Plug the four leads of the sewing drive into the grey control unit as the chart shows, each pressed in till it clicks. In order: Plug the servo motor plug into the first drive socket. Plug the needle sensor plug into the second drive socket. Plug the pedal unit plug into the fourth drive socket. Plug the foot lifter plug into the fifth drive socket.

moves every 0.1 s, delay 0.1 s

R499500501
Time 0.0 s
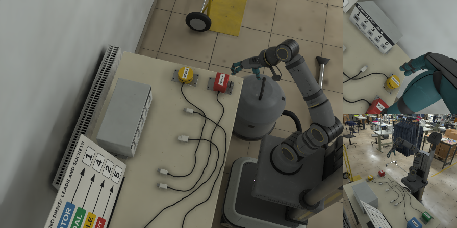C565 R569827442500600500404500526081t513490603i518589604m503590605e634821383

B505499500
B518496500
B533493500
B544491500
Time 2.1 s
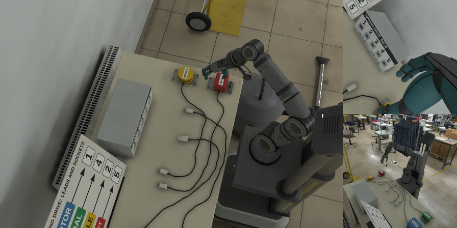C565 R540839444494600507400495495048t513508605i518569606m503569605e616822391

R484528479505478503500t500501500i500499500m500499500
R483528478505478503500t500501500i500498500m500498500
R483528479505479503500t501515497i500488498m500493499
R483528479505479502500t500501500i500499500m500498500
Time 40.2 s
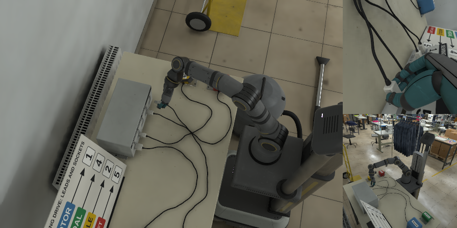C565 R487895447464593510474500403013t513526604i518551606m504552605e569835422

hold
hold
R498500501
R496500502
R493500503
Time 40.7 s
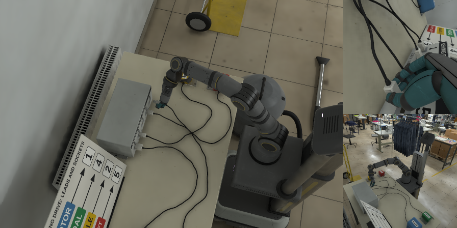C565 R486895447464593510474500404013t513526604i518551606m504552605e568835423

R493500503
R493500503500499500500
R494500502
R494500502
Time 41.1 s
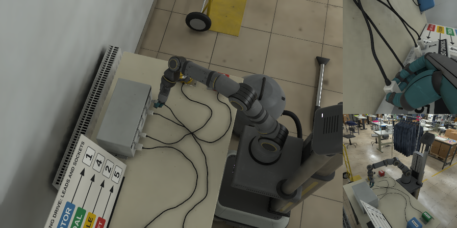C565 R483896448464593510474500403013t513526604i518551606m504552605e566838424

R494500502
R494499502
R495500502
hold
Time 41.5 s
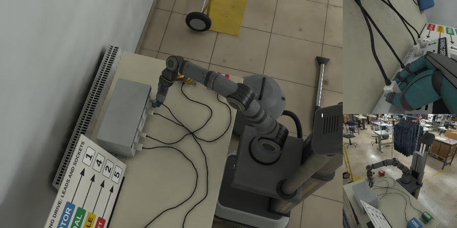C565 R482896449464593510474500403013t513526604i518551606m504552605e565839425

hold
hold
R497500503499502501500t502525489i499483493m500492497
R496500505499504501500t504536480i498475487m500488494
R495501506499505501500t505538478i498474486m500487494
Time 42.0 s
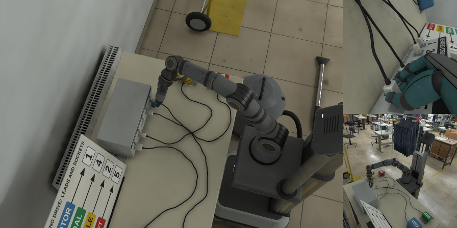C565 R481896449464593509474499404012t514527604i518551606m503552605e564840425

R494501506499504500500i498472485m501486493
R494501506t505538478
R494501507
R494501507
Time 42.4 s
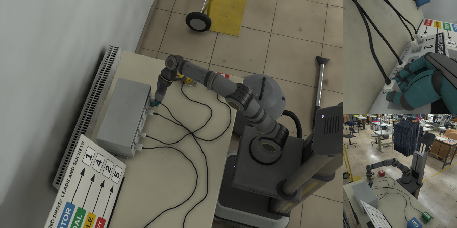C565 R480896450464593509470498405011t514528604i518551606m504552605e563841426

R493501507
R492501507
R492502507
R494501507
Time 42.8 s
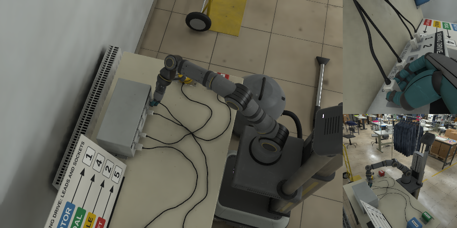C565 R479896450464593509470498404011t514528604i518552606m505553605e562842426

R493501507
hold
hold
R495501505
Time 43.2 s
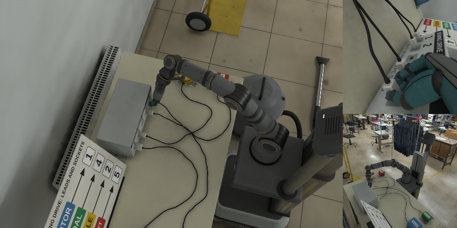C565 R478896450464593509471498404011t515528604i518552606m505553605e562842427

R497501504t502530485i498478490m499488495
R499501503t500511497i499492498m500496499
R500501502t500499500i500501500m500501500
R500501502501500500500t500499500i499501500
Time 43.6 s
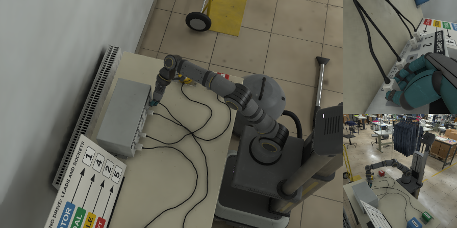C565 R479896450464593509470498405012t515528604i519552606m504554605e563842426

Rt500498500i500501500m500501500
Rt500498500i500501500m500501500
Rt500493499i500504499m500505499
Rt499493500i499505499m499507499
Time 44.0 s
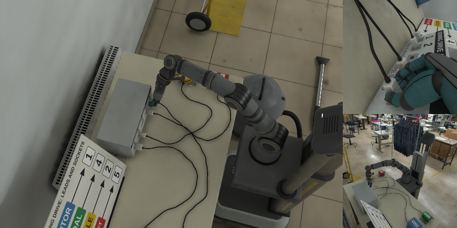C565 R478896450464593510470499404018t515525604i519556606m505557606e563841426

hold
Rt498498501i499502500m499501501
R501500500m499497500
Rt499500500i500499500
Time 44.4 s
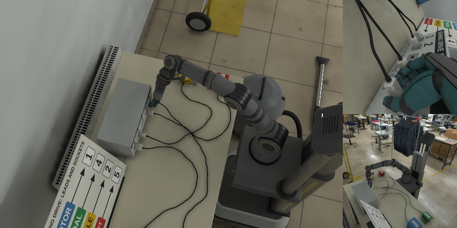C565 R479896451464593510470499405029t514519604i518560605m504562605e563841426

Rm500498500
hold
hold
R505489497t500498500i500502500m500502500
R510478495t500497500i500503500m500503500
